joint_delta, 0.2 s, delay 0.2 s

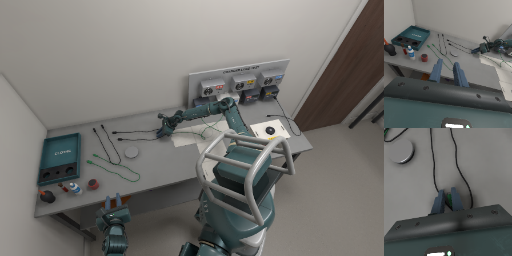R joints 82 61 -111 79 -70 24 -26, 587 -360 19, 55 32 -77, 50 -87 0, 17. L joints 120 71 -123 129 -118 16 35, 476 148 273, 64 -67 -38, -72 -70 1, 27. Torso joints 375. Base. Camera 88 312 1139, 23 -57 -79, -91 -42 3

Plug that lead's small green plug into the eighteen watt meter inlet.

R492511500507501497491500 L499498501499500500502500 B500500500
